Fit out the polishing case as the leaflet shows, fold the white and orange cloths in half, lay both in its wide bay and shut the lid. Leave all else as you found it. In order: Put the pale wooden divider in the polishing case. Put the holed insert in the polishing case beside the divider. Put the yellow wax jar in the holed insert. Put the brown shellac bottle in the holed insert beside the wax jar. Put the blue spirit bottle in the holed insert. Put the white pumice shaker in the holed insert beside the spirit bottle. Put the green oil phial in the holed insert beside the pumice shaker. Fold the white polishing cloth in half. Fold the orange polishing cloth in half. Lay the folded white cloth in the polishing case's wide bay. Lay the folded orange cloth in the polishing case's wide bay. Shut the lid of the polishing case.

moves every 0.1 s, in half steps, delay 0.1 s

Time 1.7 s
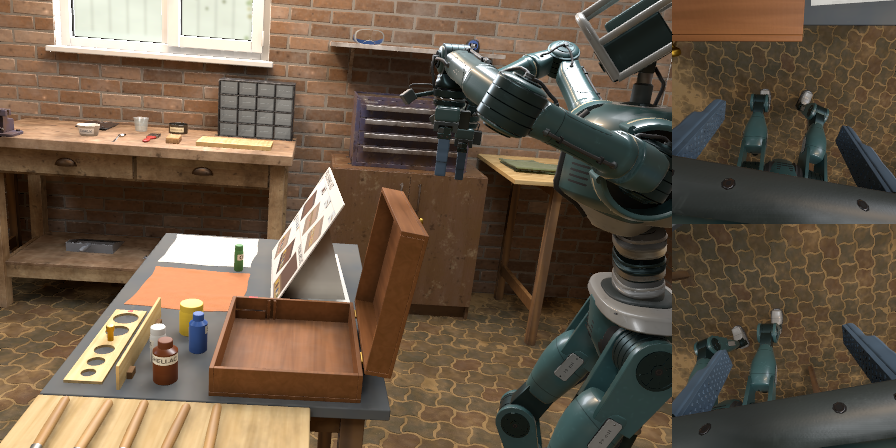C516 R594575678499600500529500596110e660496696 L556555583501600501528499596110e563514504

B538460420
B538460418
B538460418
B538460418
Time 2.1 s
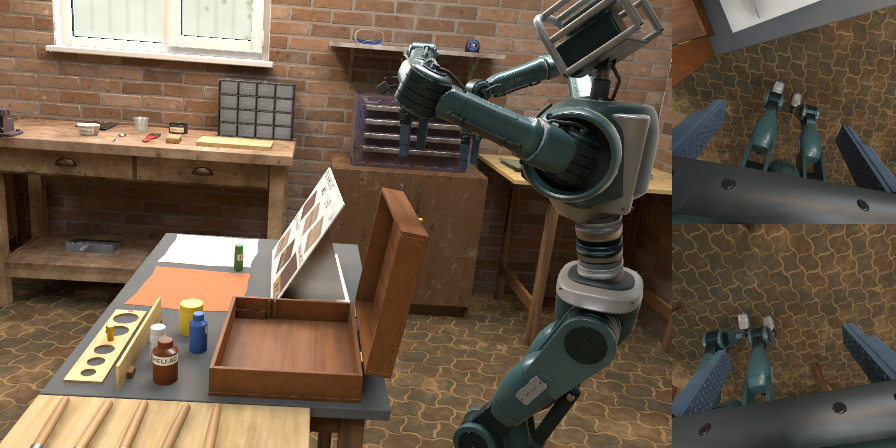C516 R609575710499600500549500587110e680496715 L551555626501600500549499587110e538514553

B537461420
B536462421
B536463423
B534464427
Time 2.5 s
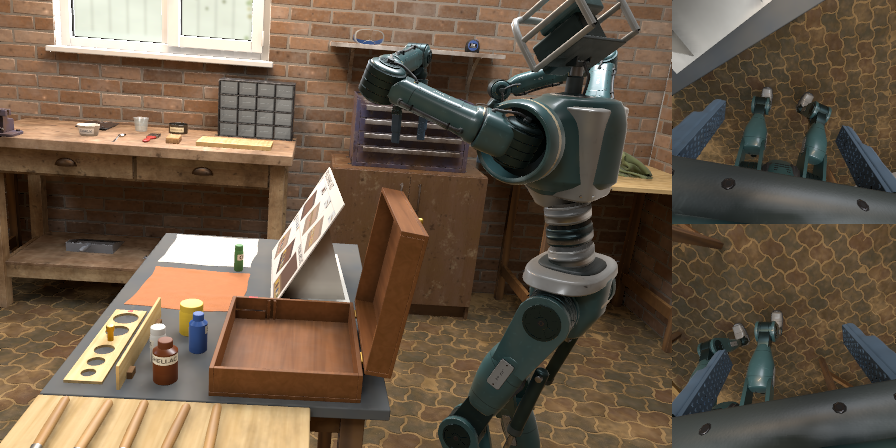C516 R633575739499600500569500573110e704496727 L557555672501600500569499573110e526514605

B533466430
B531468434
B529471439
B526473443
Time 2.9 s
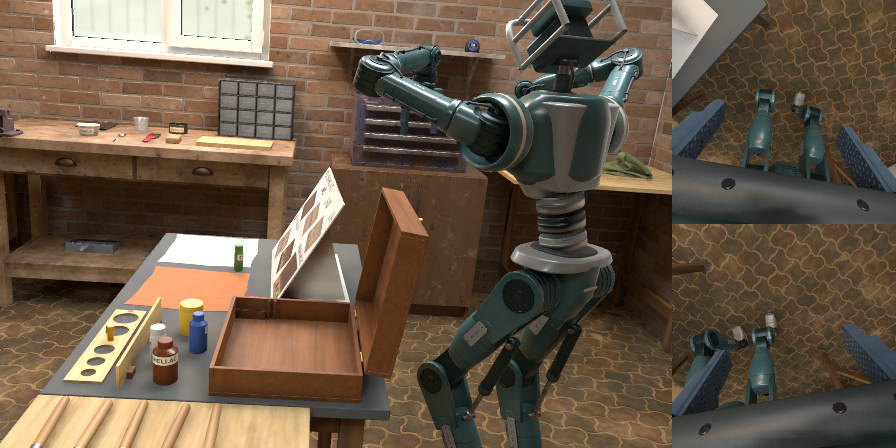C516 R659575759500600501582500557110e725496733 L570555710501600500582499557110e526514650

B524476449
B522479455
B519482461
B515485468
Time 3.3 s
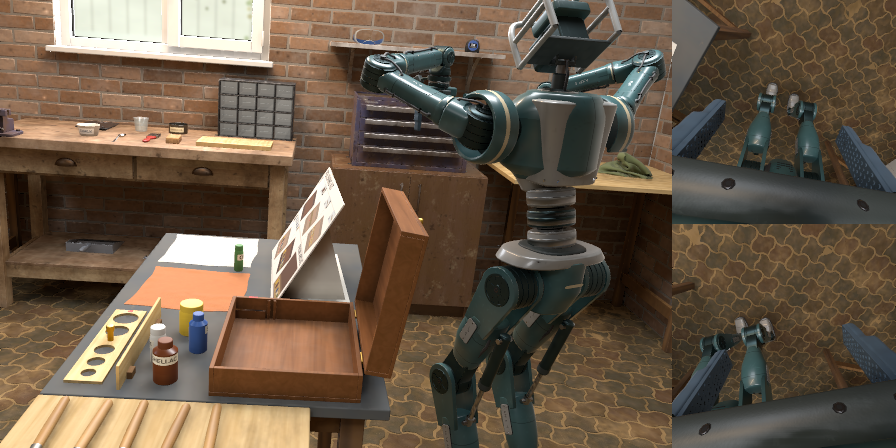C516 R679575770500600501590500545110e741496734 L584555733501600499589499545110e532514680

B512488475
B509491481
B506495489
hold
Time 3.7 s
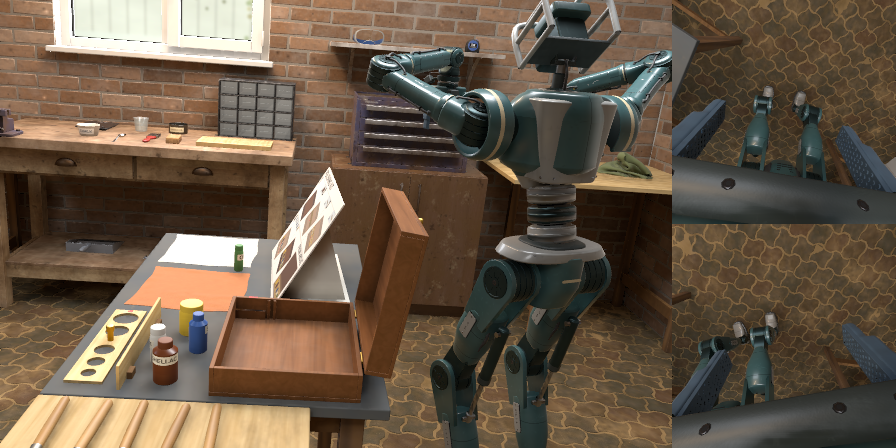C516 R688575773500600501592500539110e747496734 L591555743501600499592499539110e536514693

B502499502
B506497506
B511495510
B515493514
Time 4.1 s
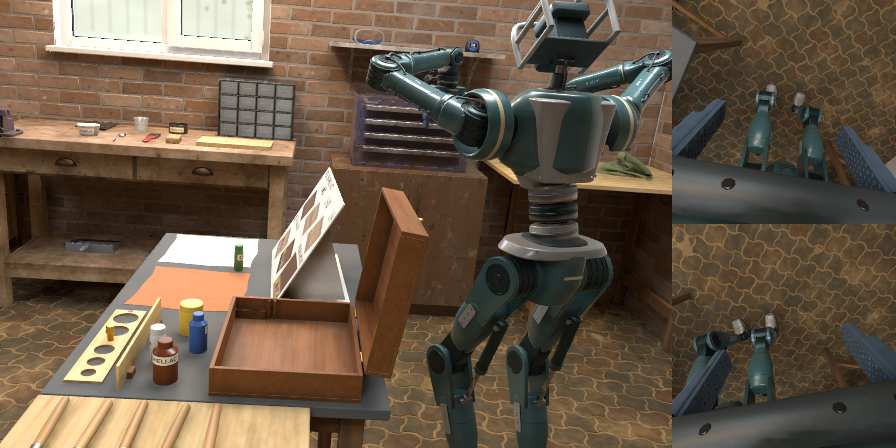C516 R685575778500600501591500541110e746496738 L589555745501600500591499541110e535514693

B519491518
B523489523
B527487527
B531486530
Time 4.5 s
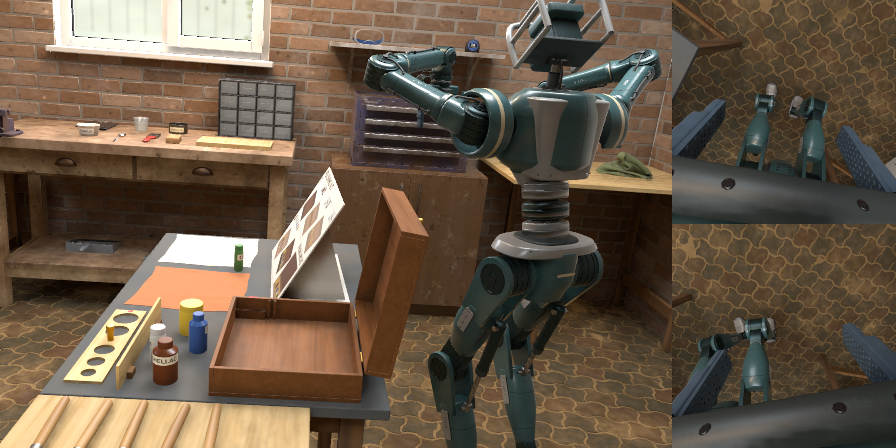C516 R678575789500600501588500547110e741496756 L584555751501600500588499547110e533514696

B535484534
B538483538
B542481541
B545480544
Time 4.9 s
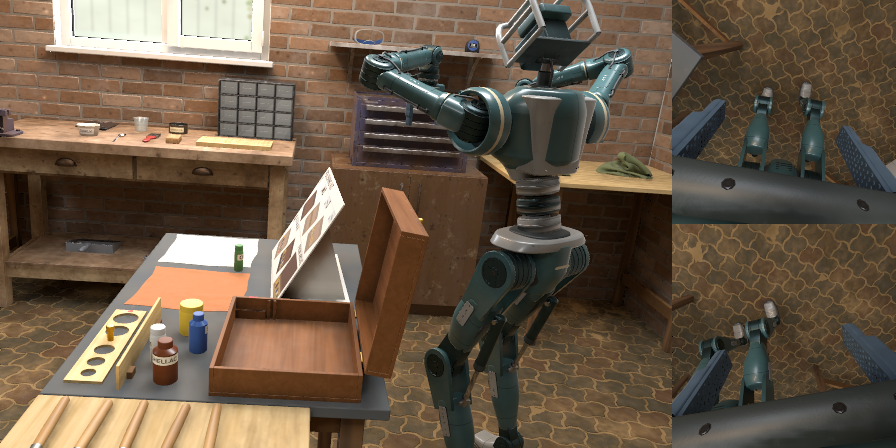C516 R663575810500600501582500557110e729496784 L574555761501600500582499557110e530514701

B548479547
B551478550
B554477553
B556476554
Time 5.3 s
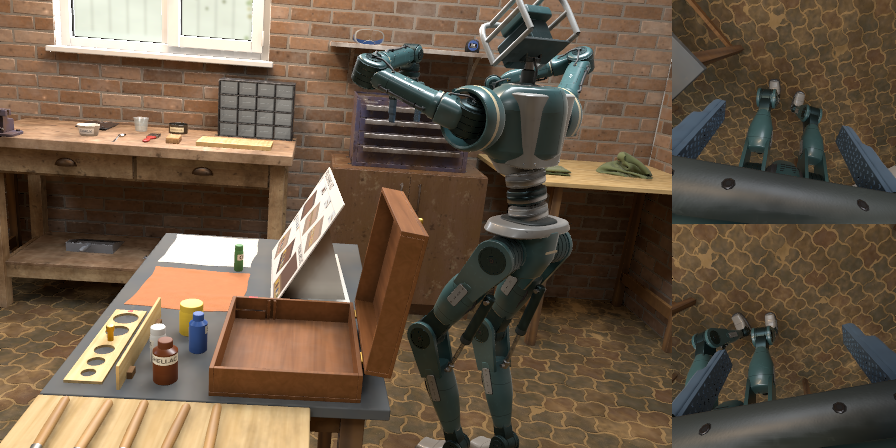C516 R639575835500600501573500569110e708496819 L559555772501600500572499569110e524514707

B559474557
B561474559
B562474561
B564473563
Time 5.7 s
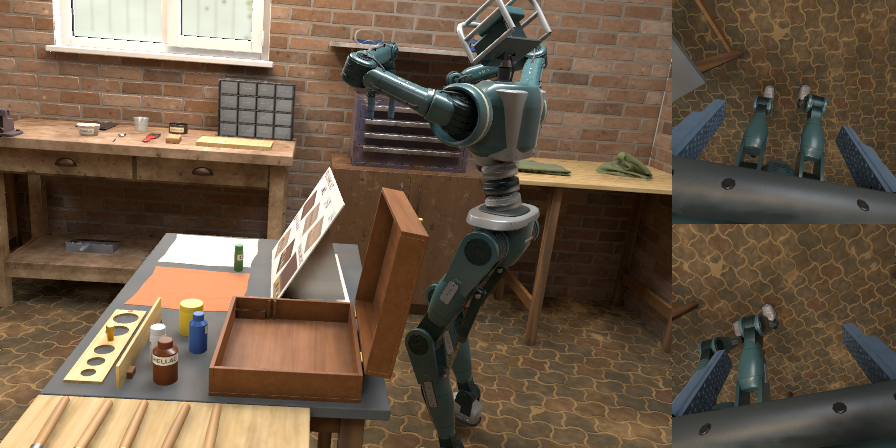C516 R606575859500600500559500581110e677496856 L538555783501600500559499581110e516514712

B566472564
B567472564
B567472565
B567472566
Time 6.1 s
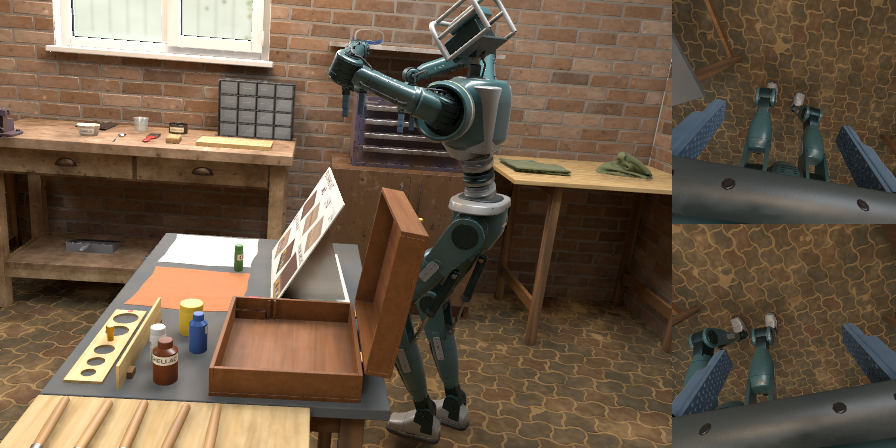C516 R565575879500600500542500591110e635496890 L514555790501600500541499591110e507514716

B567472565
B567472565
B566472564
B566472564
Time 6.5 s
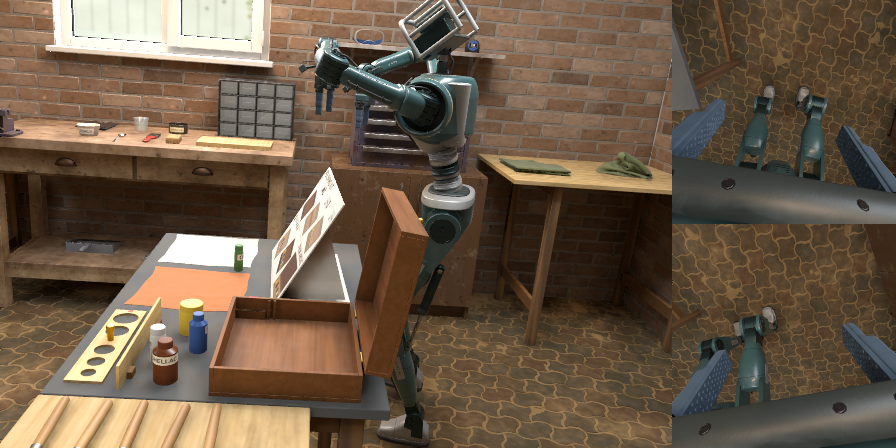C516 R521575889500600500522500597110e587496914 L489555793501600501522499598110e497514718

B565472564
B564473563
B562474560
B560474558
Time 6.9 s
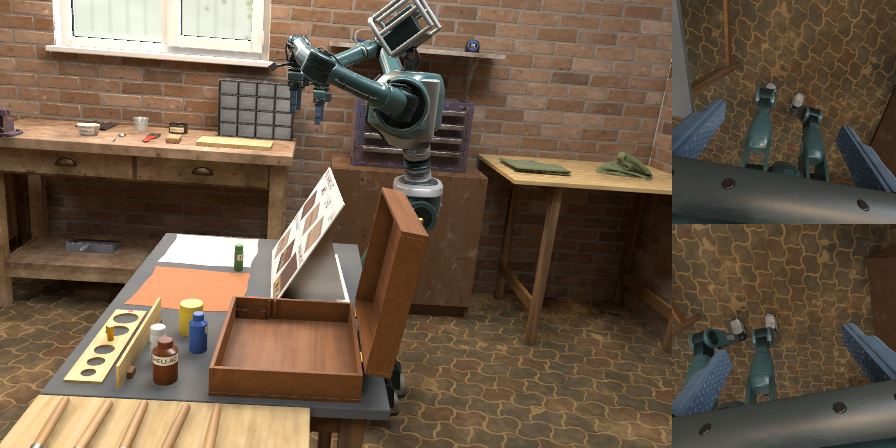C516 R477575891500600500503500600110e538496928 L465555790501600501503499600110e487514719

B558475557
B556476555
B553477552
B550478549
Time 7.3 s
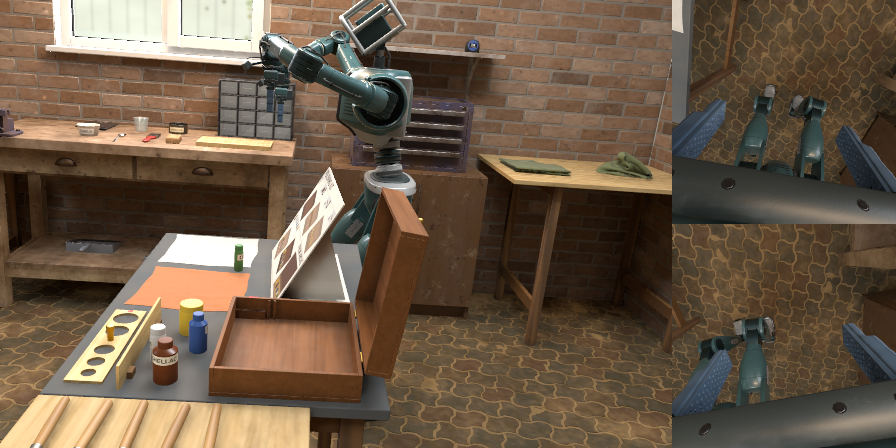C516 R439575885500600500486500599110e493496932 L444555783501600501486499599110e478514717

B548479546
B544481543
B541482540
B537483537
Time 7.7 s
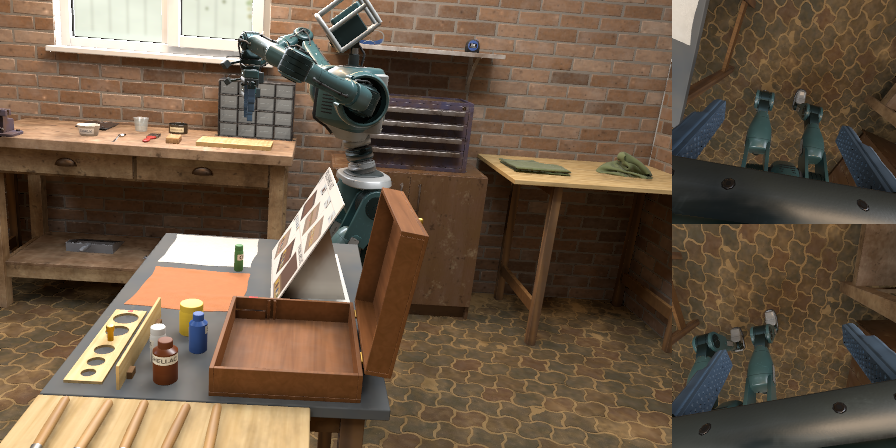C516 R407575875499600500471500596110e457496930 L427555775501600501471499596110e471514715

B533484533
B530486529
B526488525
B522490522
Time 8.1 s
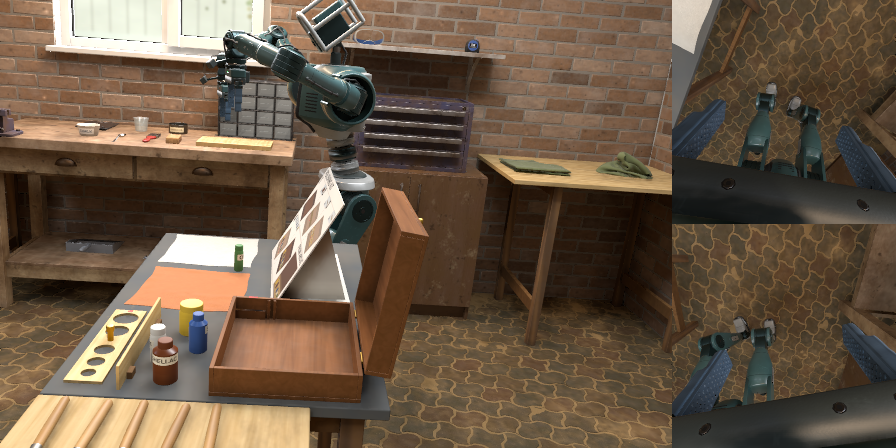C516 R391575868499600500464500593110e432496926 L419555770500600501464499593110e467514713

B518492518
B513494513
B509496509
B505497505
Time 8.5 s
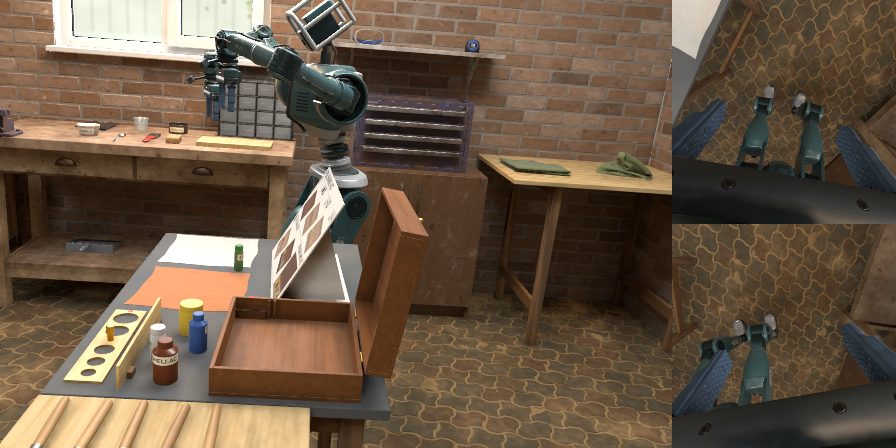C516 R383575863499600500460500592110e421496923 L415555766500600501459499591110e465514712

B503498502
B506497503
B513494506
B521489509
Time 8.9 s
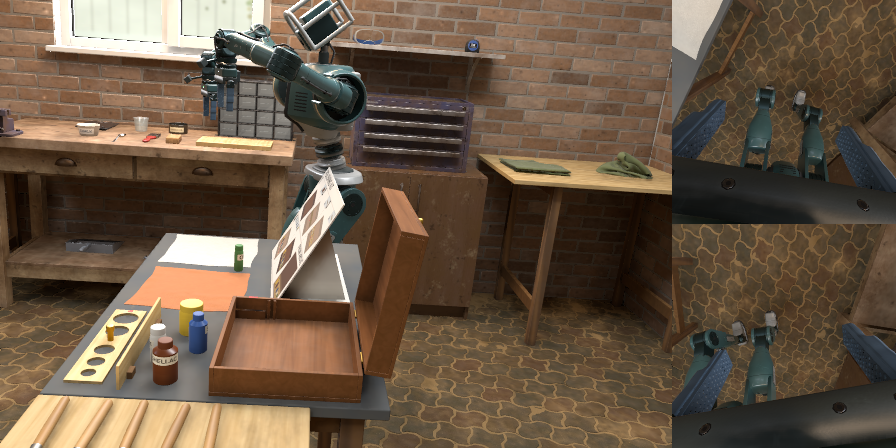C516 R379575862499600500459500591110e416496922 L413555765500600501458499591110e463514711

B528485512
B534483514
B540480517
B546477520
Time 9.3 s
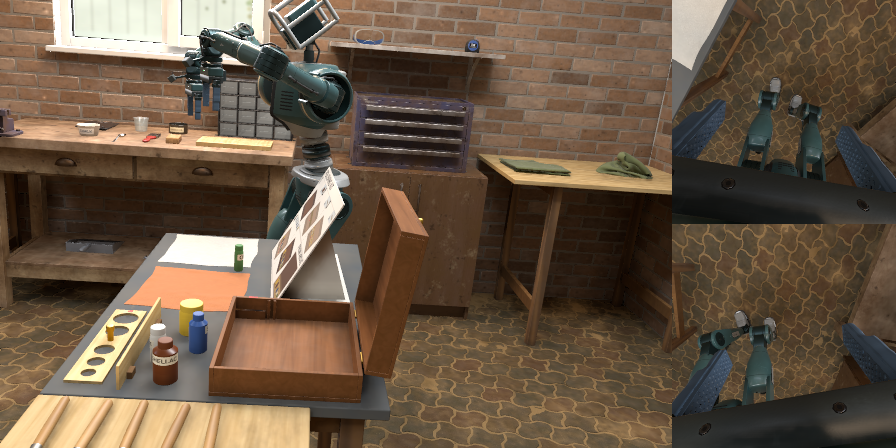C516 R358575856499600500454500589110e396496919 L396555762500600501454499589110e452514711

B551475522
B555474523
B557472524
B559471526
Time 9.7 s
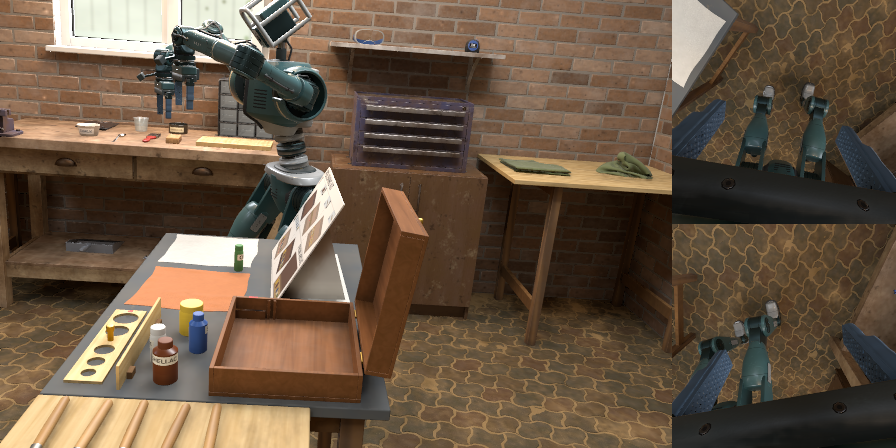C516 R332575848499600500449500586110e363496912 L376555756500600501448499586110e433514708

B561470526
B562470526
B561470526
B560471526
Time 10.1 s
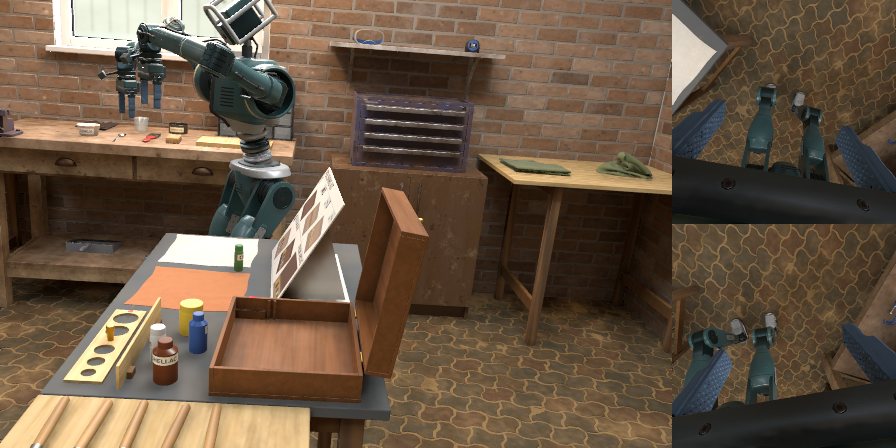C516 R300575835499600500442500581110e326496902 L352555747500600501441499581110e413514704

B558472525
B556473524
B552474523
B547477520
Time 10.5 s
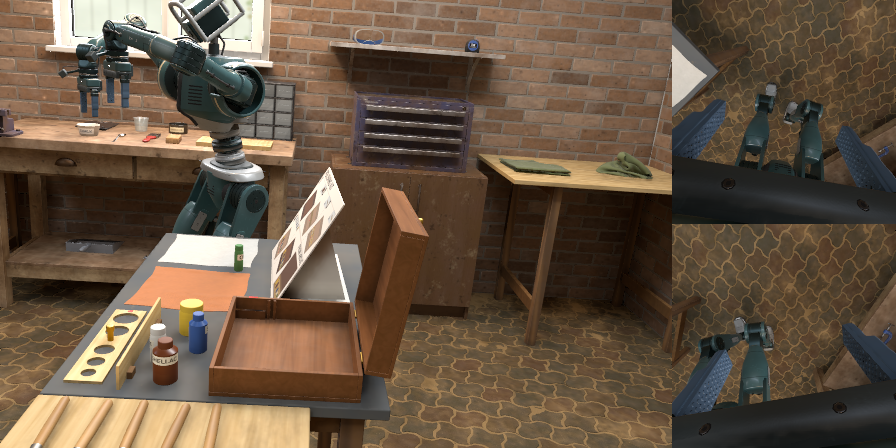C516 R270575819500600500435500576110e293496889 L328555736500600501435499576110e394514699

B542479518
B535482515
B529485513
B523489510
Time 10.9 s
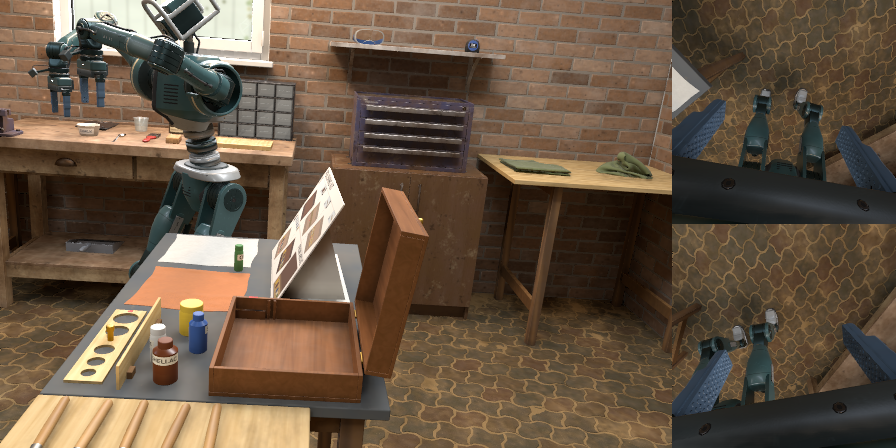C516 R253575810500600500432500573110e272496880 L316555729500600501431499573110e382514695

B516492507
B508496504
B503498502
B502498503
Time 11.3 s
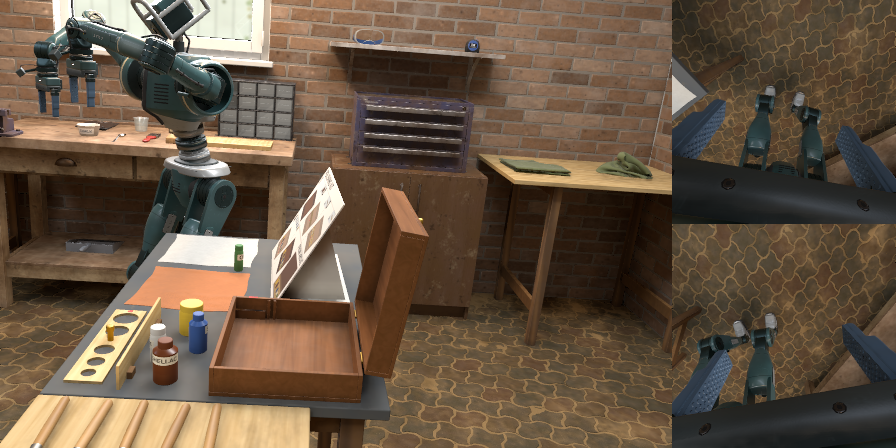C516 R250575807499600500431500572110e266496876 L313555727500600501431499572110e379514693

B504497508
B507495513
B510492518
B512490522
